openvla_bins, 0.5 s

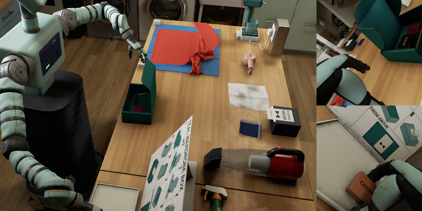R -220 401 1107, -2 74 67, 97 17 -16, 59, tips 12 2 104, 18 73 105, 4 74 105. L -109 -242 1657, 10 79 60, -79 -31 53, 81, tips 13 10 103, 18 -85 105, 3 -89 105. Base. Camera 1966, 2 -74 -67

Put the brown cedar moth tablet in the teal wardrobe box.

128 128 128 128 128 128 96 128 133 128 128 121 128 128 121 128 128 128 128 128 128 128 255 128 128 128 128 128 128 128 128 128 128 128 128
